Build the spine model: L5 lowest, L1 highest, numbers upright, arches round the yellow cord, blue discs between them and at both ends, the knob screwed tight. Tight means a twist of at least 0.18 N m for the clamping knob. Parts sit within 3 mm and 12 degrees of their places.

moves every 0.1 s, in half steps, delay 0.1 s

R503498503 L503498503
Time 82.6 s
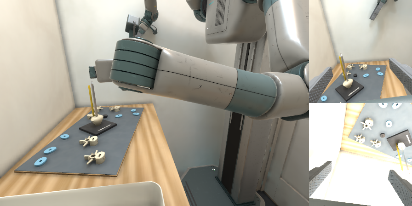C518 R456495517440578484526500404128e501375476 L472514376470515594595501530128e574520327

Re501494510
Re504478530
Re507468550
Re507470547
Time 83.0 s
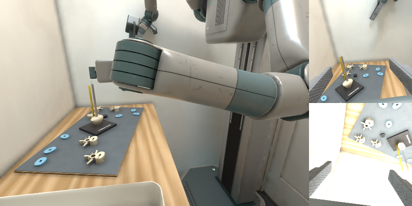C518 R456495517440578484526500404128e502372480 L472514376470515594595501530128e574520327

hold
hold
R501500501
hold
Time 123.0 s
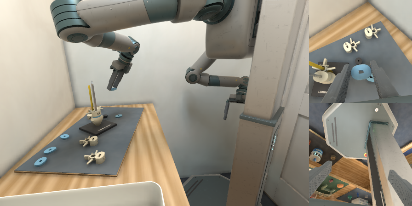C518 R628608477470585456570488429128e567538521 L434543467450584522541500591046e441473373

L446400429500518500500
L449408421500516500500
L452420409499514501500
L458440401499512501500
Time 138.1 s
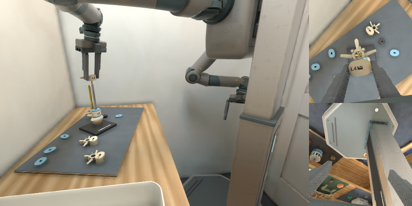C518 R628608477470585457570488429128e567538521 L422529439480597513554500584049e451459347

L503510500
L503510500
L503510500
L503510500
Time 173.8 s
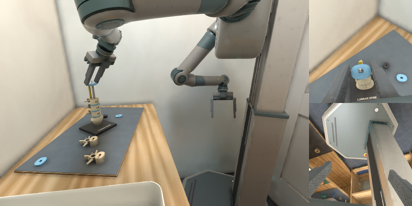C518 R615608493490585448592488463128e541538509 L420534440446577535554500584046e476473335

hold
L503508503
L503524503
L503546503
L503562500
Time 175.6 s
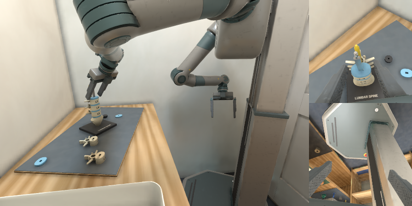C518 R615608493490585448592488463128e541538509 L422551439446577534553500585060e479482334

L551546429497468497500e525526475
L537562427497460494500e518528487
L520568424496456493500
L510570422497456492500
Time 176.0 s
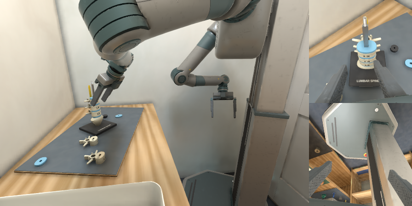C518 R615608493490585448592488463128e541538509 L430559427442578523537499593060e483486330

L504570417497456492500
L502572414497456492500
L502574414497456492500
L502572419499458493500
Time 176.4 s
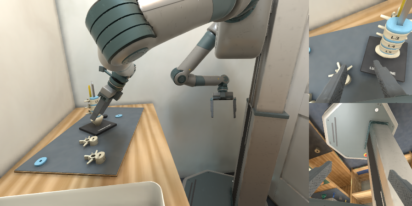C518 R615608493490585448592488463128e541538509 L430572413443582507512500599060e486491329

L503558435499466493500e508518500
L503542452499476496500e504510501
L501522473500486497500
hold
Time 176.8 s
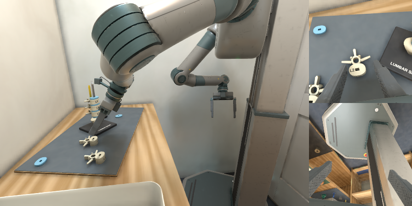C518 R615608493490585448592488463128e541538509 L430581402446584496493500600060e487494328

hold
L503498500
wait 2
L494508500
L487522499
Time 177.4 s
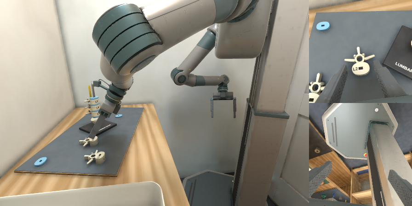C518 R615608493490585448592488463128e541538509 L430582401446584496491500600060e488494328

L486534500499498501500
L492538500
L496536501
L500530500500500500500
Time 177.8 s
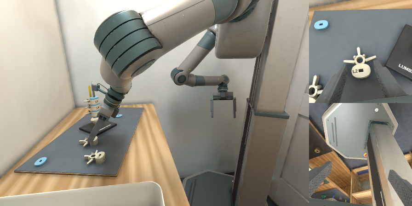C518 R615608493490585448592488463128e541538509 L428588401446584495490500600060e487497331

L503520500
hold
hold
L501496501500500500477
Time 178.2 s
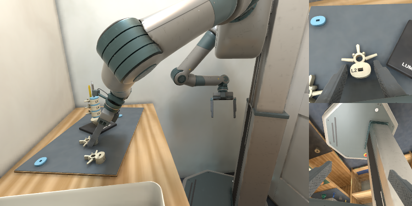C518 R615608493490585448592488463128e541538509 L428592401446584495490500600060e488499331

hold
L501496501
L501498501
hold
L501498501500500500490
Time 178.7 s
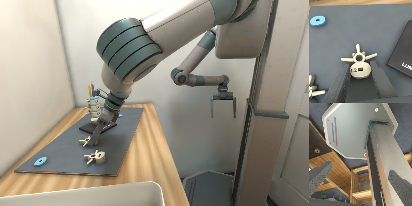C518 R615608493490585448592488463128e541538509 L428592401446584495490500600044e488499331

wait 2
L501478501
L501456504499502501500
L499420513500508503500e490458484
L496392524500516500500e487446482
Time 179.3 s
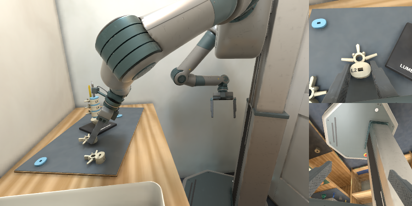C518 R615608493490585448592488463128e541538509 L428586401446584495492500600044e487496330

L491372537500524500500e486438483
L489366545500528500500e484438487
L486364551500530503500
L484364549500530503500
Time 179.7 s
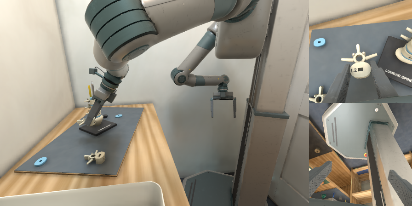C518 R615608493490585448592488463128e541538509 L425565408445584504507500600044e485485327

L484362549500530500500
L484360547500530500500
L483360545500528500500e483438503
L484362547501528501500e483438506
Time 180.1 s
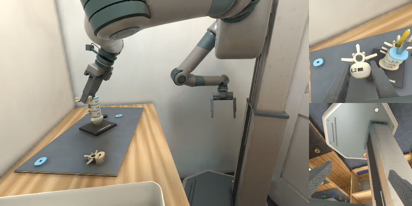C518 R615608493490585448592488463128e541538509 L422542416446583513524500597044e483476326

L487374564500530500500
L490390583500534500500
L497426607499538499500
L503464616499538499500
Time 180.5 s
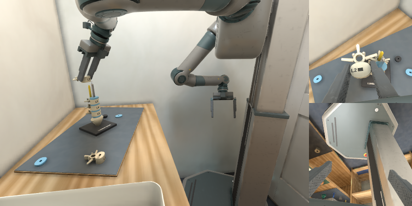C518 R615608493490585448592488463128e541538509 L420523428450584523542500591044e477468332

L506504591499530499500
L506524554
L504526521
hold
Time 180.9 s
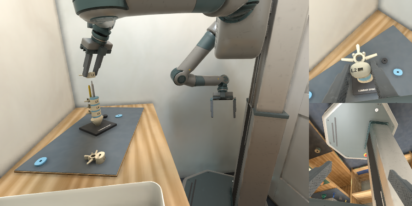C518 R615608494490585448592488463128e541538509 L420525440454584528553500585044e473470339

hold
hold
hold
hold
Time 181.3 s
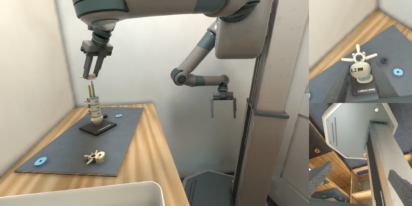C518 R615608493490585448592488463128e541538509 L420526440454584529553500585044e473471339

L503500500
L503504500
L504508501
L503510503
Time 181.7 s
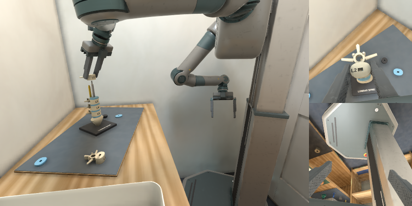C518 R615608493490585448592488463128e541538509 L420527440454584529553500585044e473471339

L503510503e499500501
L501510501
L503510500
L503508500
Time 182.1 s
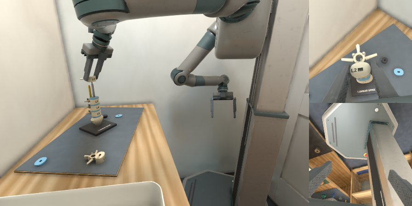C518 R615608493490585448592488463128e541538509 L420529440454584529553500585044e473471339

L504510501
L504510501
L504510501
L504510501
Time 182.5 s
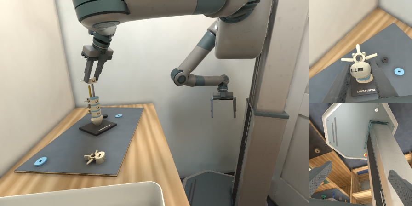C518 R615608493490585448592488463128e541538509 L420531440454584529553500585044e474472339

L503510500
L503510500
hold
hold
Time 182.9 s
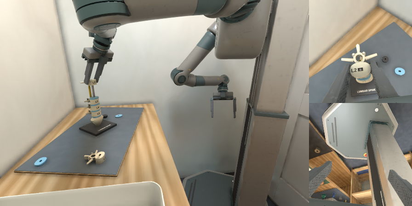C518 R615608493490585448592488463128e541538509 L420533440454584529553500585044e474473339

L503498503
hold
hold
L503508500
L503520500
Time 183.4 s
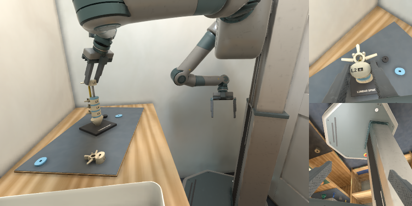C518 R615608493490585448592488463128e541538509 L420533440454584529553500585044e474474339

L503540500
L504554501
L504560501
L503554503
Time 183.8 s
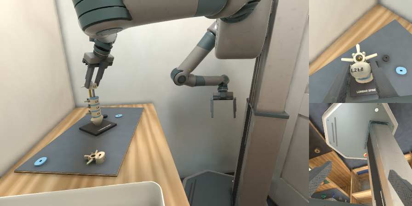C518 R615608493490585448592488463128e541538509 L420541440454584529553500585044e474478340

L501540501
L501528501501500501514e501512504
L503516500e500502503
Le500500500
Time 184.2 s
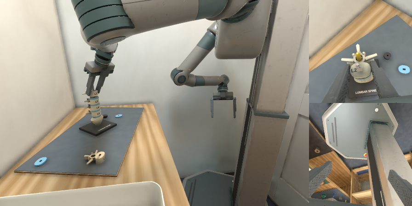C518 R615608493490585448592488463128e541538509 L420548440454584529553500585058e475480340

L503500500500500500500
hold
hold
L517494492
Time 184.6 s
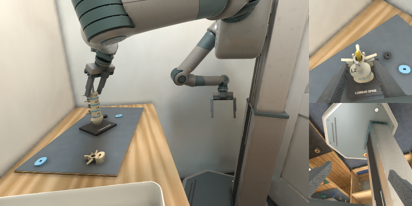C518 R615608493490585448592488463128e541538509 L420549440454584529553500585058e475480340

L533494476500498500500
L544502445500492500500
L544516414501484501500
L527534388501476504500
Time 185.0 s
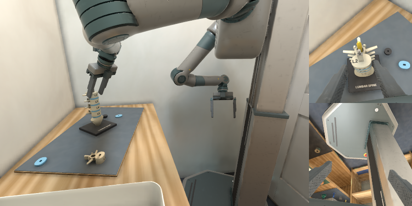C518 R615608493490585448592488463128e541538509 L426549433453584527550500587058e479480333

L506546378503470506500e555506428
L479554380503470506500e548504441
L456558385503472506500e538502456
L434560394500474506500
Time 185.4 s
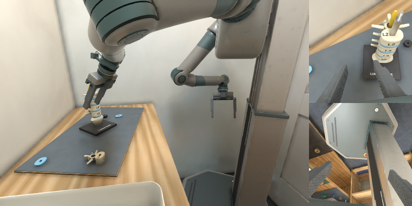C518 R615608493490585448592488463128e541538509 L424558412446582520535499594058e488481322

L420560402501476507500
L414560405501476507500
L415558404501476507500
L418558401501474507500
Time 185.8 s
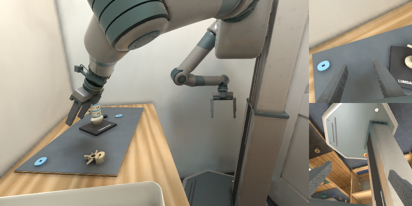C518 R615608493490585448592488463128e541538509 L409569396441580513521499598058e491484319

L424558398500472508500e500522508
L431558397499470507500
L437554399499470507500
L451544416500474506500
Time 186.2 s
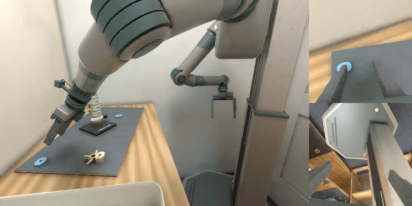C518 R615608493490585448592488463128e541538509 L397579378437578503505500600058e491488321

L466532438499480504500
L483514463500488503500
hold
hold
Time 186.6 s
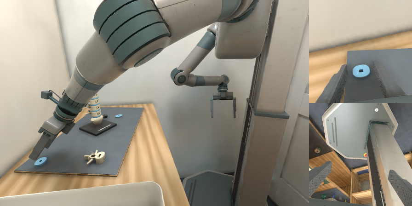C518 R615608493490585448592488463128e541538510 L392583370436577498496500600058e491490322

hold
hold
L497506503
L494518503
L489532503500498500500
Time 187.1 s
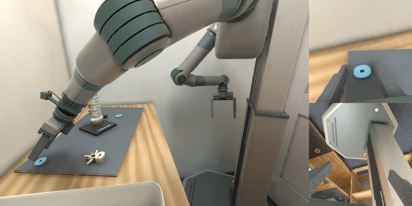C518 R615608493490585448592488463128e541538510 L392585370436577497496500600058e491491323

L487538501
L490536501
L497530503
L501516501
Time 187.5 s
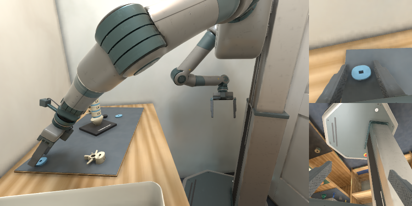C518 R615608493490585448592488463128e541538510 L389591370436577497495500600058e490495326

hold
hold
L503498500500498500481
Le493496507
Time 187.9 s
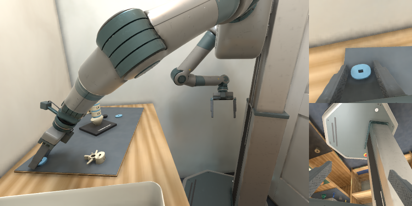C518 R615608493490585448592488463128e541538509 L389592370436577497495500600046e490496327

hold
hold
hold
L501498501499500501490
hold
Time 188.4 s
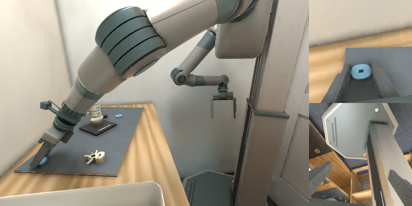C518 R615608493490585448592488463128e541538509 L389592370436577496494500600046e489495327

hold
hold
L501480501
L504460504500502500500
L513430521500508500500
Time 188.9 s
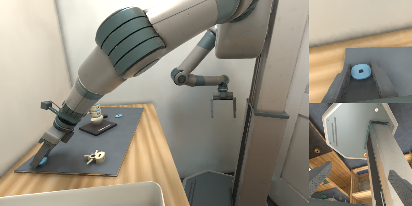C518 R615608493490585448592488463128e541538509 L389591370435576496494500600046e489494326

L523412542500514500500
L534400565500520500500
L541400581500524500500
L545400588500528500500e499456482
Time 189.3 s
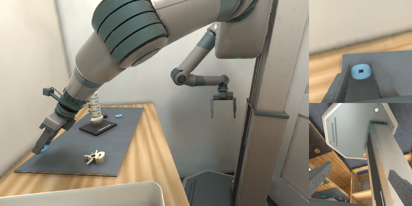C518 R615608493490585448592488463128e541538509 L393577377435576501502500600046e490487321

L545400591500528500500e496456487
L544396586500526500500e494460492
L542394585501524499500e493464496
L541392581501524499500e492462497
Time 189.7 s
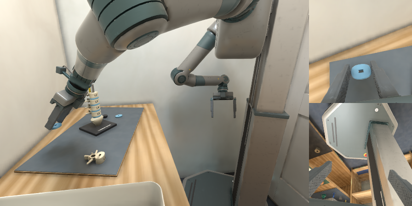C518 R615608493490585448592488463128e541538509 L400560392436576511518500598046e490480319

L541390581500522500500e487462501
L539392582500522500500
L541396586500522500500
L542402593500524500500
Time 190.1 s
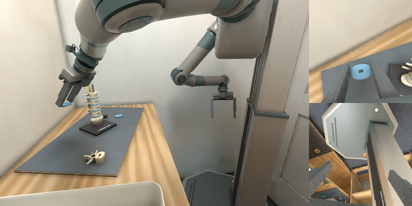C518 R615608493490585448592488463128e541538509 L406542406438576519530500595046e488474320

L545412602500524500500
L545422610500524500500
L546434615500524500500e457486551
L545448616500524500500e455488559
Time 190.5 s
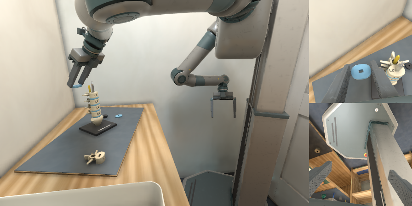C518 R615608493490585448592488463128e541538509 L413528423442576527543500590046e482472326

L545466610500522500500e457494559
L534494579500516500500
L520516545
L508522517
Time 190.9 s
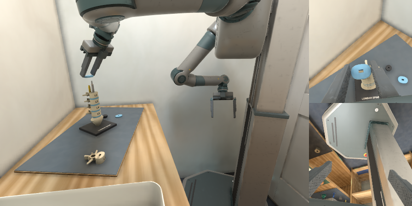C518 R615608494490585448592488463128e541538509 L419524439445576534553501585046e476472334

L506514506503502500500
hold
hold
hold
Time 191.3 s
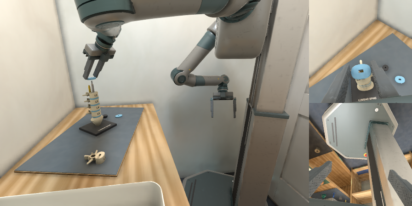C518 R615608493490585448592488463128e541538509 L420526440446576535554499584046e477473334

hold
L501500501
L503504500
L503508500499502501500
L503510500
